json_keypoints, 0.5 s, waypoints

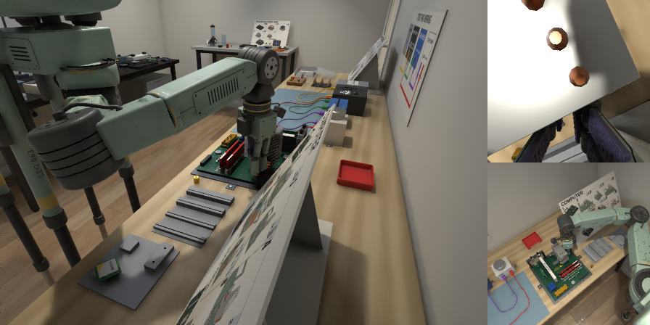R 636 79 59, 0 4 -100, 86 -52 -2, 10. Base. Camera 824 -479 410, -32 80 -51, 93 37 1
{"arm": {"points": [636.2, 73.6, 178.8, 623.2, 86.4, 59.3, 648.9, 70.9, 58.6]}, "base": [0.0, 0.0, 0.000]}

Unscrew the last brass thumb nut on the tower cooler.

{"arm": {"points": [635.7, 71.8, 178.8, 618.7, 67.6, 58.4, 653.3, 88.2, 59.5]}}
